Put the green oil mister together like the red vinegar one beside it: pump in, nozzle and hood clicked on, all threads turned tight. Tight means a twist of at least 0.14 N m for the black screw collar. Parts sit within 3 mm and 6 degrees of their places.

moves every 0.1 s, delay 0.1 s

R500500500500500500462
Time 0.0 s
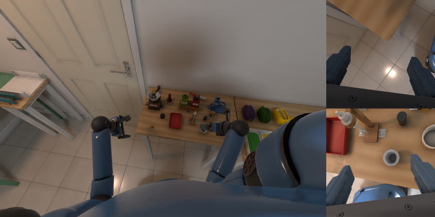C556 R566682345474585545597522513094e543650250 L443682342524590536525530408094e441650244

R496497505501499499500
R490492513502496497500
R483486523505493494500
R477480533508491492500
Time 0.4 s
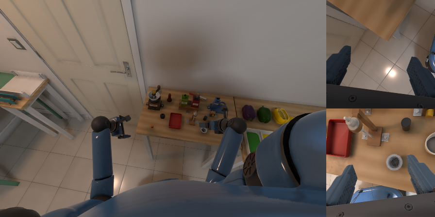C556 R563680349475585546597519518077e544650252 L443682342524590536525530408094e441650244

R474477538509491491500
R473477539509492491500
R477481532507493493500
R484487522504495497500
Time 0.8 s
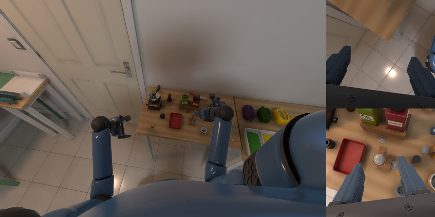C556 R552670365480582554595502531056e548650259 L443682342524590536525530408094e441650244

R491492512
R497496504
R500499500500500500500
hold
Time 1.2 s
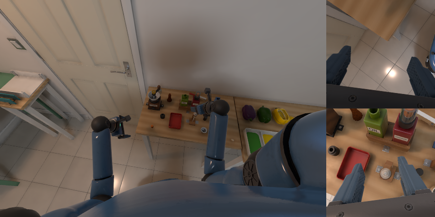C556 R548667369480581555594500534056e549650264 L443682342524590536525530408094e441650244

R500500499500500500478
R500507500
R501517502
R501524503
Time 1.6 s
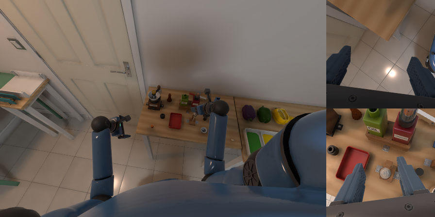C556 R548669369480581555594500534046e549650263 L443682342524590536525530408094e442650244

R501526502
R500521500
R500511500501500500476
R500504500
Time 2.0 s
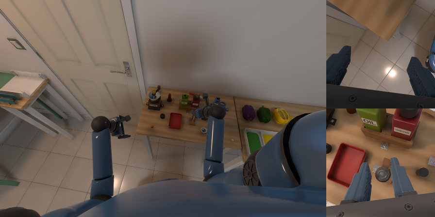C556 R549679370480581555594500534027e548650261 L443682342524590536525530408094e441650244

hold
R500501499499500499496
hold
R500501500500500500496
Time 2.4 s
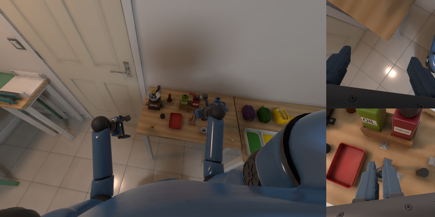C556 R549680370480581555594500534013e548650261 L443682342524590536525530408094e442650244

hold
hold
R500496500
R500488500
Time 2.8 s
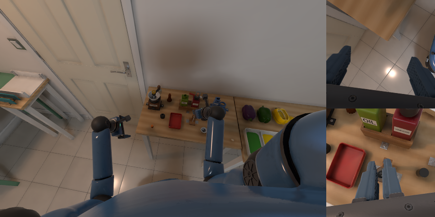C556 R549680370480581555594500534013e548650261 L443682342524590536525530408094e442650244

R500476500
R500467500
R500458500
R500452500
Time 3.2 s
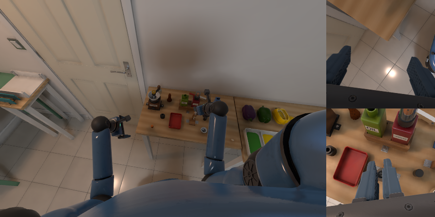C556 R549668370480581555594500534013e549650263 L443682342524590536525530408094e441650244

R499453502500497500500
R497459504499493500500
R493468512499487500500
R487476523500481500500
